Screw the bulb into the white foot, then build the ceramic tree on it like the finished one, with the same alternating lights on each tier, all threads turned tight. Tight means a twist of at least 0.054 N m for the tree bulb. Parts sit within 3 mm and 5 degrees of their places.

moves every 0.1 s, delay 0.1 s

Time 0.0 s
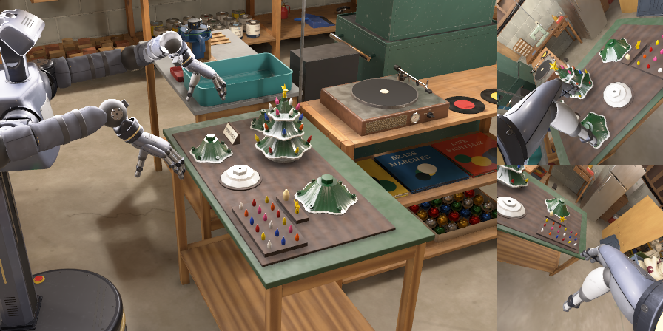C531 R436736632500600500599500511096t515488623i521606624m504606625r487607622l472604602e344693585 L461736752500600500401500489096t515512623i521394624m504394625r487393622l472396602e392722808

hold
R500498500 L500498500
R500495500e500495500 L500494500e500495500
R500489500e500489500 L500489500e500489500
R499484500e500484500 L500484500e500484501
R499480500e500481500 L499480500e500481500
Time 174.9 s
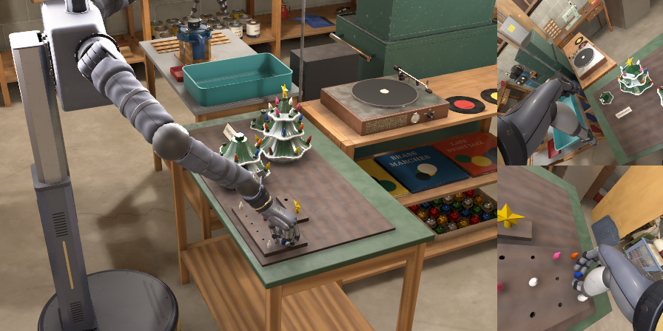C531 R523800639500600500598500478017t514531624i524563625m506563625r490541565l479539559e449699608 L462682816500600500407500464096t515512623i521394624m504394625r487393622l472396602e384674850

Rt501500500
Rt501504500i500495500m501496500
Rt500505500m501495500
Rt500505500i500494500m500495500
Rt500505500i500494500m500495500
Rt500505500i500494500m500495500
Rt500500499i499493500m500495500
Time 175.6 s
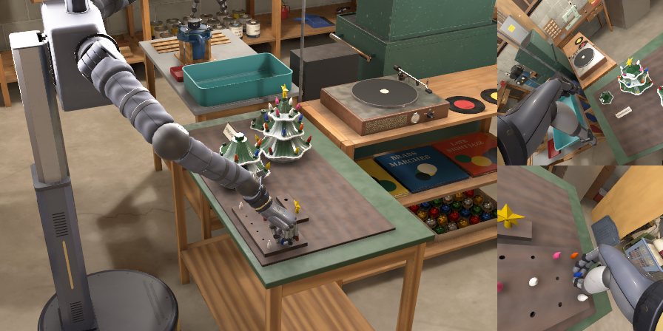C531 R523800639500600500598500478006t515536625i525556626m506557626r490541565l479539559e449699608 L462682816500600500407500464096t515512623i521394624m504394625r487393622l472396602e384674850

Rt500504499i499497499m500498499
Rt501509497i498497498m499497498r500500498l500500498
Rt501511497r500500497l501500497
Ri499497498
R500499500t501508497i499495498m500497498r500500497l501501498
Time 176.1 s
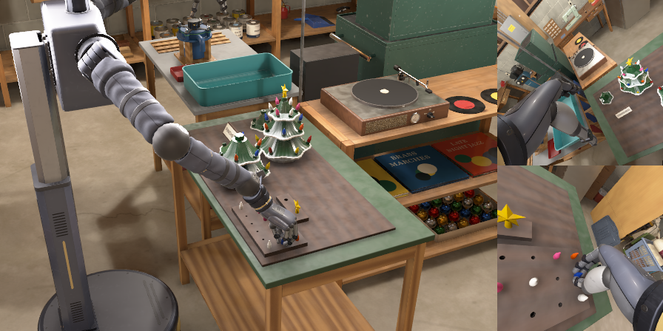C531 R523800639500600500598500478004t515537624i524555626m506556626r490541563l479539557e449699608 L462682816500600500407500464096t515512623i521394624m504394625r487393622l472396602e384674850

R500494500t501507498r500500497l500500498
R500487501m500496498l500500498
R496484504r500500497l500500498
R491485510500499499500
R483485519500498498500r499501498l500501498
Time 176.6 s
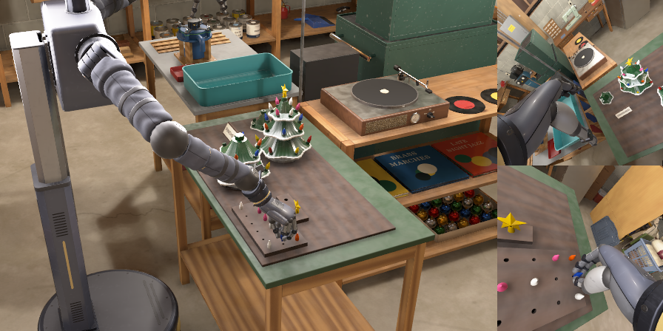C531 R522795640500600500598500479004t515537624i524555626m506556625r491541559l479540554e448696606 L462682816500600500407500464096t515512623i521394624m504394625r487393622l472396602e384674850

R475485528500497497500
R469485533501495495500
R466485536501494495500r500501499l500501499
R466485538500494495500e498499498
R466486539501494495500
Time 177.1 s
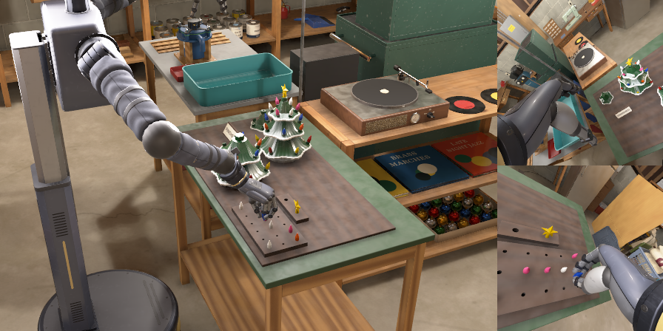C531 R507786656508600501599492487004t515537624i524555626m506556625r490542558l478541552e444694602 L462682816500600500407500464096t515512623i521394624m504394625r487393622l472396602e384674850

R467487540501494495500
R469487541501494495500
R471487542501494495500
R472487543501494495500
R474487544501494495500e510520519
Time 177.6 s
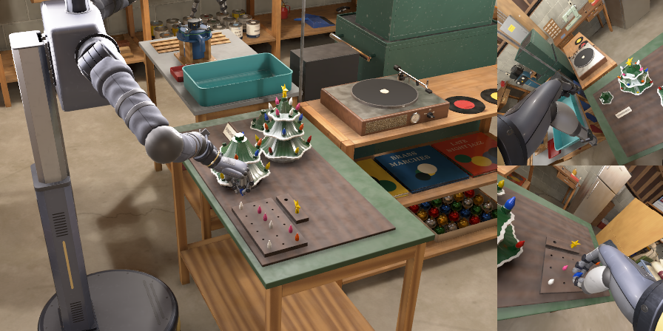C531 R490779679518598504598482497004t515537624i524555626m506556625r490542557l478542552e445699605 L462682816500600500407500464096t515512623i521394624m504394625r487393622l472396602e384674850

R476487545501494495500e512522523
R478487546502494495500e510525526
R479487547502494495500e510526530
R481487547501494495500e511526534
R482488547502495495500t500507498i499496499r500501499e510526537
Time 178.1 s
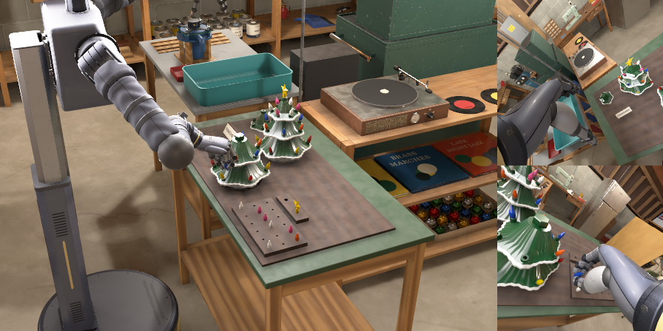C531 R477771704527596509596472508004t515537624i524555626m506556625r490542557l478542552e450712618 L462682816500600500407500464096t515512623i521394624m504394625r487393622l472396602e384674850

R483489545502495496500e508524538
R486492541501495496500e506520536
R490497532e504515530
R494501523501499499500
R499506513
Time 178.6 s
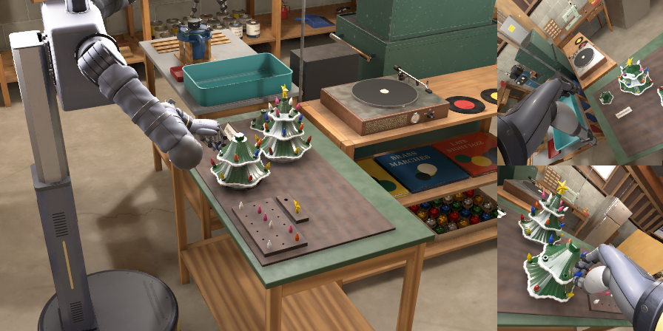C531 R470767725532594513593466514004t515537624i524555626m506556625r490543557l478542552e454724637 L462682816500600500407500464096t515512623i521394624m504394625r487393622l472396602e384674850

R502509504
R502506500
R501502499500499500500
hold
hold
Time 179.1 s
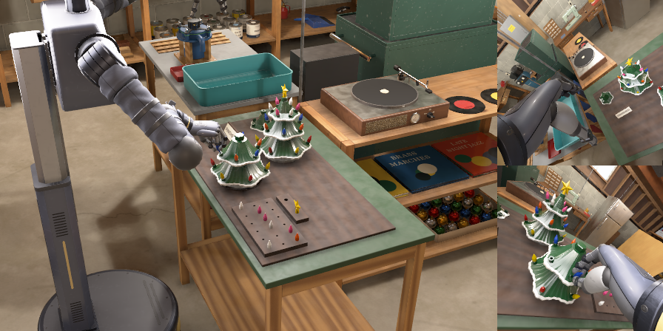C531 R471770727533594514593466515004t515537624i524555626m506556625r490543557l478542552e454725640 L462682816500600500407500464096t515512623i521394624m504394625r487393622l472396602e384674850

R500501501
R500503501500501500500
R501505501
R502506501
hold
R500501500
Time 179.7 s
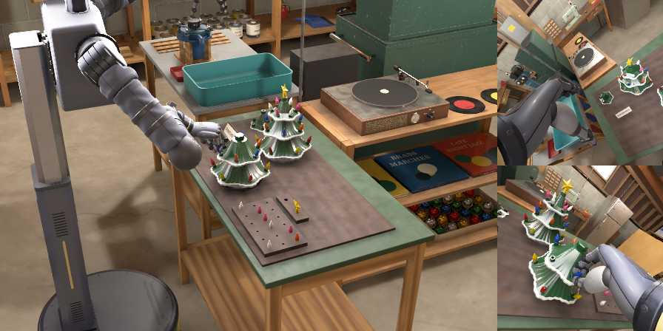C531 R471772728533594513593466514004t515537624i524555626m506556625r490543557l478542552e454726640 L462682816500600500407500464096t515512623i521394624m504394625r487393622l472396602e384674850

hold
hold
R500502501
R501503501
R501504501
R501504501
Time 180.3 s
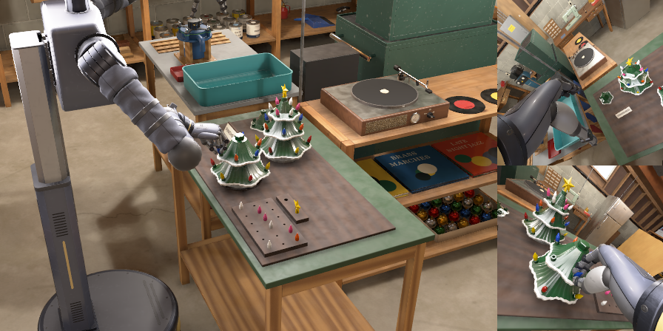C531 R472773728533594513593466514004t515537624i524555626m506556625r490543557l478542552e453727641 L462682816500600500407500464096t515512623i521394624m504394625r487393622l472396602e384674850

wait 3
Rt500505499i499497499m500498499
R500500500t500502500i500499500m500499500
Rt500499500i500501500m500501500
R500500499t500498500i500502500m500502500
Rt500497500i500503500m500503500
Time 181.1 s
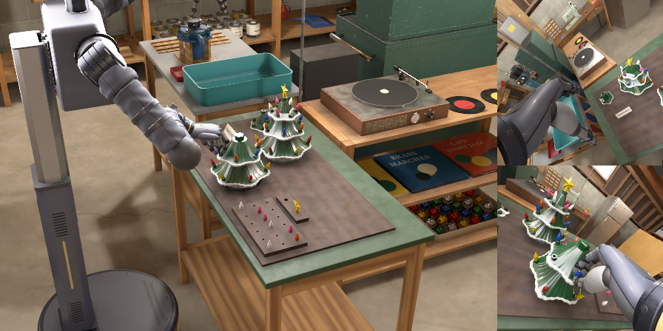C531 R471773729533594513593466514005t514536625i524556626m506557625r490543557l478542552e453727641 L462682816500600500407500464096t515512623i521394624m504394625r487393622l472396602e384674850

R500499500t500496500i500504500m500505500
R499498500t500496500i500508499m500506500r500499502l500500502
R499495500i500506500m500504500r500498506l501498505
R497490499t501498500i500503500r500499505l500499503
R496486497l501497504e504495498
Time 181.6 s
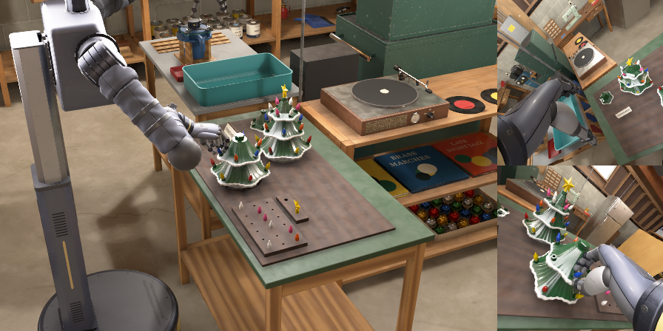C531 R471772729533594513593466514017t514531625i524563625m506563625r490542559l478541554e453727641 L462682816500600500407500464096t515512623i521394624m504394625r487393622l472396602e384674850

R497487493r500500502l501498503e504493495
R500490489r500500502l501499503e502493490
R506496480499501501500r500500502e500490481
R513502470499503503500r500500502e498485472
R519507462499504504500l500501501e496479465
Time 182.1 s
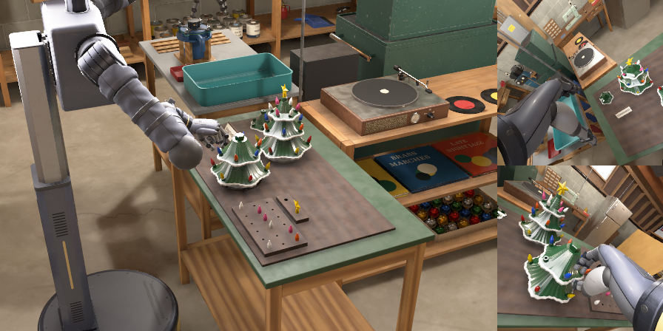C531 R471767723532594513593466514018t515530625i524563626m506564625r490541564l479538558e454723636 L462683816500600500407500464096t515512623i521394624m504394625r487393622l472396602e384674850

R522510456499504504500r500499501e494475462
R523511454498505505500r500499501e493473463
R524511454498505505500e492473467
R526512455499505505500e490474470
R527512456499505505500e491475475
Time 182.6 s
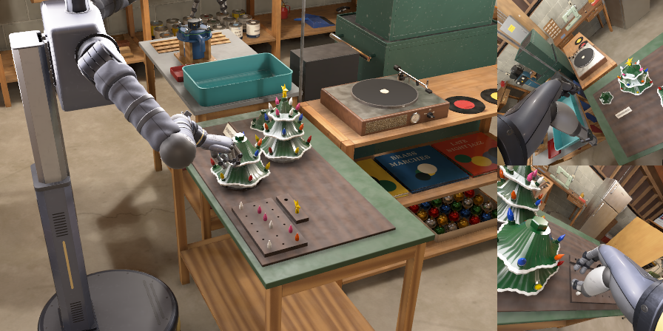C531 R483772700525597508596475506018t515530625i524563626m506564625r490540566l479539559e451710617 L462682816500600500407500464096t515512623i521394624m504394625r487393622l472396602e384674850

R529512457498505505500
R530513458498505505500
R532513459499505505500
R534512461499505505500
R535512462499505505500
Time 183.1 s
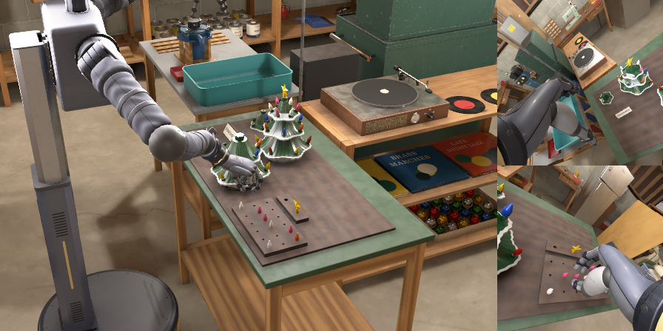C531 R499779676516599503599484498018t515530625i524563626m506564625r490540566l479539559e447698606 L462682816500600500407500464096t515512623i521394624m504394625r487393622l472396602e384674850

R537512464499505505500
R538512465499505505500e507494503
R538512465499505505500
R538513466499505505500
R536514469500504505500
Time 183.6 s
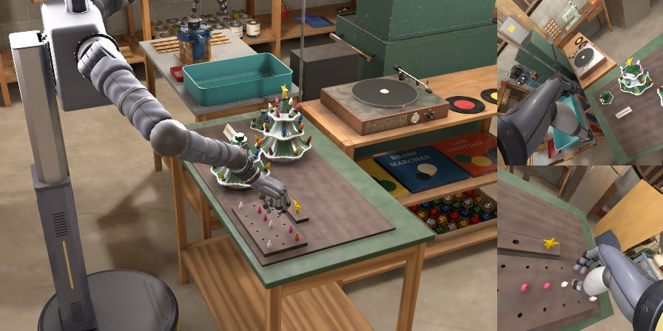C531 R519786656506600501599494488018t515530625i524563626m506564625r490540566l479539559e449695606 L462682816500600500407500464096t515512623i521394624m504394625r487393622l472396602e384674850

R531513473500503503500
R523513479499502502500
R513515488499502501500
R505517495
R501516499
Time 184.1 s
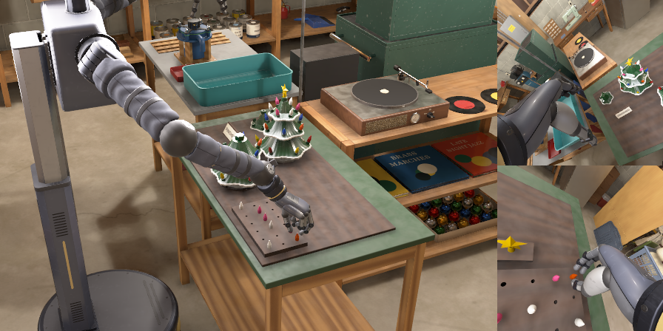C531 R533794644500600500599500483018t515530625i524563626m506564625r490540566l479539559e454699612 L462682816500600500407500464096t515512623i521394624m504394625r487393622l472396602e384674850

R500513500
R500508500
hold
R499500500
hold
Rt500505500i500495500m500496500
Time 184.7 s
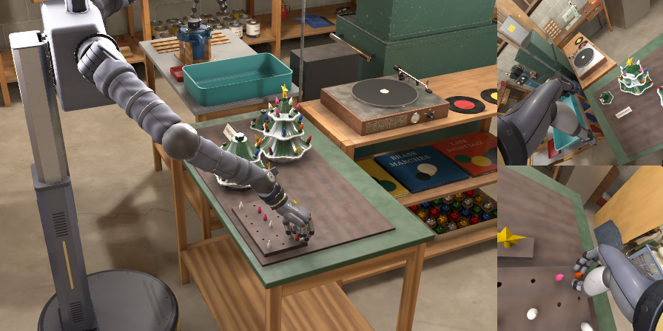C531 R533800643500600500599500483018t515530625i524563626m506564625r490540566l479539559e454703615 L462682816500600500407500464096t515512623i521394624m504394625r487393622l472396602e384674850

Ri500494500m500495500
Rt500506500i500493500m500495500
Rt500505500i500493500m500495500
Rt500505500i500493500m500495500
Rt500500499i499494499m500497500
